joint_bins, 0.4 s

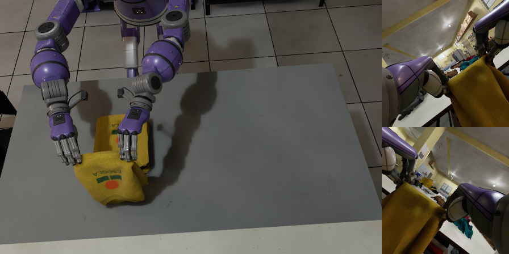R joints 129 18 -82 37 -107 18 -168, 875 -130 268, 66 18 -73, 71 19 68, 0, tips 19 38 124, 22 55 127, 4 49 127, -13 47 122. L joints 132 2 -93 26 64 -17 32, 875 13 269, 66 -18 -73, -71 19 -68, 1, tips 11 -35 124, 22 -50 126, 4 -52 128, -13 -47 122. Torso joints 275. Base. Camera 1464 228 1237, -57 -2 -82, 5 100 -6

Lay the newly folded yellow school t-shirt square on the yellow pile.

126 138 123 149 103 133 159 0 128 128 128 128 128 128 128 128 128 128 128 128 132 141 110 159 101 121 175 0 128 128 128 128 128 128 128 128 128 128 128 128 130 128 128 128
